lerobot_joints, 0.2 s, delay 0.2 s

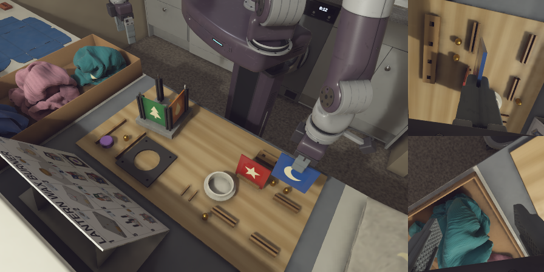R joints 21 22 23 127 -1 9 -21, 312 -288 206, 0 0 -100, 0 100 0, 94. L joints 65 14 40 101 -1 25 -134, 198 491 220, 0 0 -100, 93 36 0, 3. Torso joints 812. Base. Camera 595 617 720, -39 -50 -78, -83 56 6
{"right_j1.pos": 21.4, "right_j2.pos": 21.6, "right_j3.pos": 23.0, "right_j4.pos": 126.5, "right_j5.pos": -0.8, "right_j6.pos": 8.9, "right_j7.pos": -20.7, "right_grip.pos": 100, "left_j1.pos": 65.3, "left_j2.pos": 13.8, "left_j3.pos": 40.2, "left_j4.pos": 101.2, "left_j5.pos": -0.5, "left_j6.pos": 24.9, "left_j7.pos": -133.9, "left_grip.pos": 3, "t1.pos": 812.0, "forward.pos": 0.0, "left.pos": 0.0, "turn_left.pos": 0.0}

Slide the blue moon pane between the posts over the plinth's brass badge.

{"right_j1.pos": 21.5, "right_j2.pos": 21.6, "right_j3.pos": 22.9, "right_j4.pos": 126.6, "right_j5.pos": -0.6, "right_j6.pos": 8.9, "right_j7.pos": -20.9, "right_grip.pos": 100, "left_j1.pos": 49.7, "left_j2.pos": 0.5, "left_j3.pos": 37.8, "left_j4.pos": 111.8, "left_j5.pos": 0.1, "left_j6.pos": 30.4, "left_j7.pos": -117.3, "left_grip.pos": 0, "t1.pos": 812.0, "forward.pos": 0.2, "left.pos": 0.0, "turn_left.pos": 0.0}
